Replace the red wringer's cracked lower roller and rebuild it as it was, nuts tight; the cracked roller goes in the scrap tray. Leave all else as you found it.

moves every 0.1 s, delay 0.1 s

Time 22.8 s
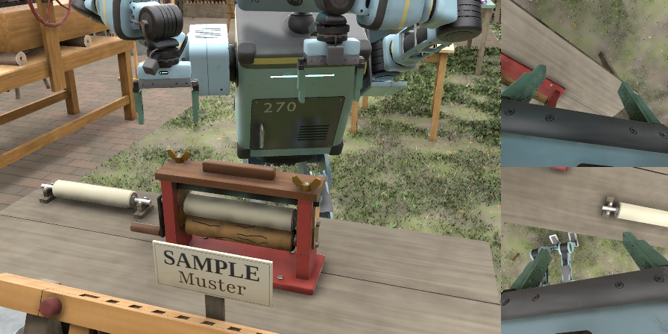C523 R451589521500600499400500493110e401528580 L538578520500600500600500507110e613536541

hold
R500497500 L500497500e500504497
R500490500e501489502 L500490501e498509492
R500482500e502480503 L500482501499500500500e496506491
R500476500499500500500e503475504 L500476500e495500493
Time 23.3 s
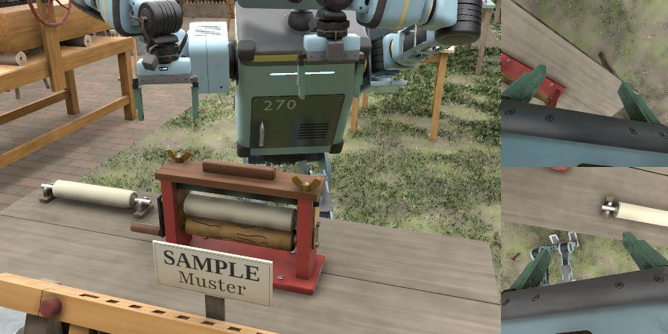C523 R451585521500600499400500493110e401526581 L538575520499600500600501507110e612538539

R500472501e504473505 L500472500e493495495
R500474501e503475504 L500475501e494492497
R500478500e503477502 L500479500e495489499
R500482500e502478501 L500482500e496489500
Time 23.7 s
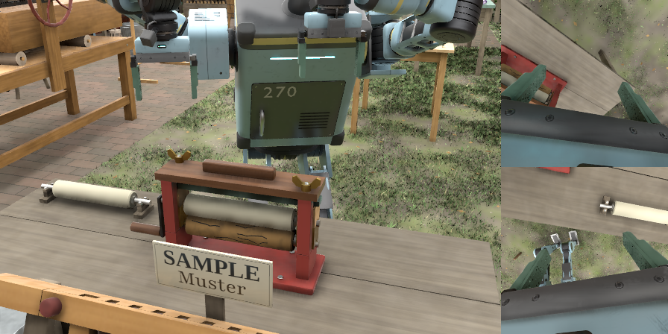C523 R451574521500600498400500493110e403515583 L539563520499600499600501507110e610536537

R500483500e502477501 L500482500e496490500
R500485499e503477499 L500486499e496492500
R500493499501500500500e502483497 L500494499501500500500e497498499
R500501499 L500501499e498504498
